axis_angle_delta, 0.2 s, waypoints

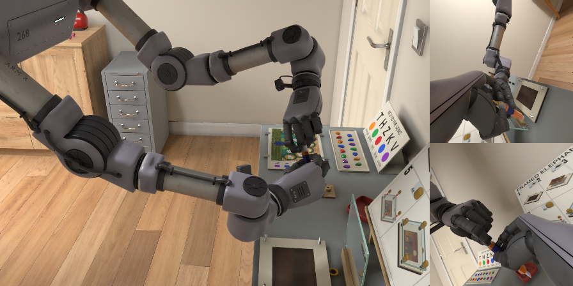R 641 73 193, -1 98 -19, 91 8 40, 8, tips 15 34 124, 21 58 125, 5 57 125, -12 43 56, -28 40 51. L 634 82 214, 34 -23 -91, 25 96 -14, 7, tips 15 -31 108, 22 -61 109, 5 -44 69, -11 -40 61, -27 -38 55. Base. Camera 703 -782 712, -27 83 -49, 96 29 -3

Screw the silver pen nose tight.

right position: 0.0 0.0 0.0; gripper: 0.0; thumb: 0.5 3.6 -1.8; index: -0.1 -1.6 -0.6; middle: 0.0 -1.9 -1.1; ring: 0.0 -0.1 0.0; little: 0.0 0.0 0.0
left position: 0.1 0.1 0.0; rotation: -0.36 0.22 0.91 28.6; gripper: 0.7; thumb: 0.0 0.1 0.0; index: 0.0 -0.1 0.0; middle: 0.0 0.0 0.2; ring: 0.0 0.0 0.3; little: 0.0 0.0 0.3
base: 0.0 0.0 0.0
